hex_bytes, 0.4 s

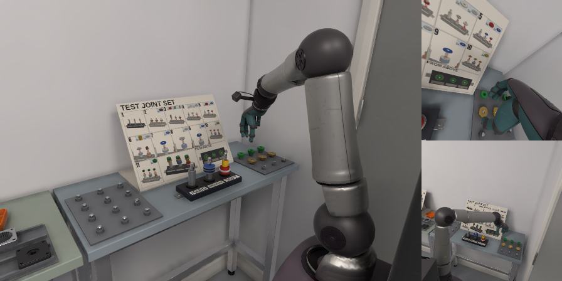R 151 310 984, 1 100 0, -24 0 97, 46, tips 15 16 124, 24 78 125, 6 78 126, -10 40 66, -22 39 59. Base. Camera 428, 1 32 95, 100 -3 0

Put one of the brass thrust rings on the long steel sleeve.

6D08E1B087FF815A51833800800800800800800800800800800800800800800800800800800
